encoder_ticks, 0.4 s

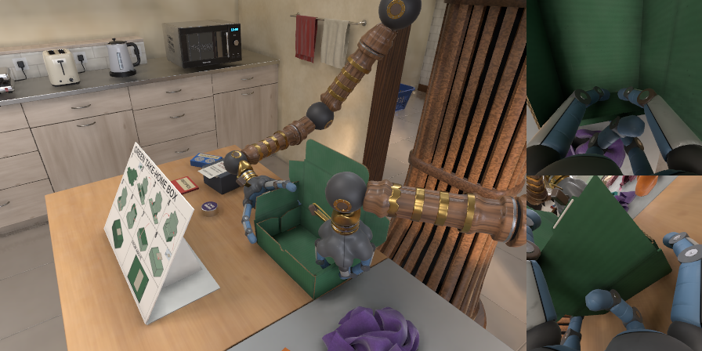R joints 62 29 -75 77 99 -83 87, 616 -109 850, -6 94 -33, 3 -33 -94, 93, tips 0 -141 158, 111 9 175, 0 -28 110, -103 0 180. L joints 43 56 -94 95 69 -92 99, 596 127 841, -21 -10 -97, -68 -70 22, 0, tips 0 23 183, 24 -2 183, -3 28 110, 3 -13 165. Torso joints 422. Base. Camera 1096 554 1487, -46 -74 -50, -85 53 -1
2749,2377,1194,2924,3176,1101,3038,93,0,-141,158,111,9,175,0,-28,110,-103,0,180,2540,2688,974,3127,2833,1003,3170,0,0,23,183,24,-2,183,-3,28,110,3,-13,165,422,0,0,2048

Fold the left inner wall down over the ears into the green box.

2748,2377,1194,2923,3176,1102,3039,95,0,-141,158,113,9,176,0,-26,112,-111,0,179,2533,2685,968,3117,2831,1005,3162,0,0,8,175,10,-7,176,-3,24,122,15,2,157,421,0,0,2048
